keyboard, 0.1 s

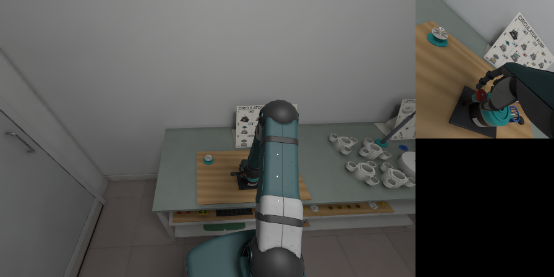R 203 870 542, 0 100 0, 14 0 99, 8, tips 1 30 125, 29 63 126, 6 43 71. Camera 1739, 0 73 68, 100 0 0

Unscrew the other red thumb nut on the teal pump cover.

> z9 thumb 4 0 0 index -4 0 0
